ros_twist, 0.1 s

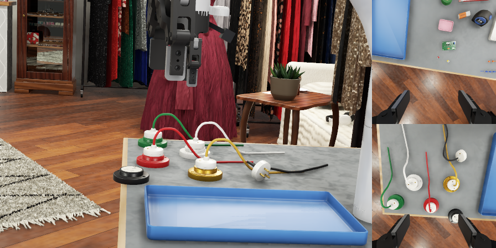R 350 -677 202, 0 0 -100, 9 100 0, 85. L 537 -82 299, 0 0 -100, 0 100 0, 85. Camera 695 615 380, -25 -94 -21, -97 25 7

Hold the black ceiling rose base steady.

right_twist: {linear: {x: 0.194, y: 0.131, z: -0.120}, angular: {x: -0.01, y: 0.01, z: -0.15}}
right_gripper: {position: 0.085}
left_twist: {linear: {x: 0.000, y: 0.000, z: 0.000}, angular: {x: 0.00, y: 0.00, z: 0.00}}
left_gripper: {position: 0.085}
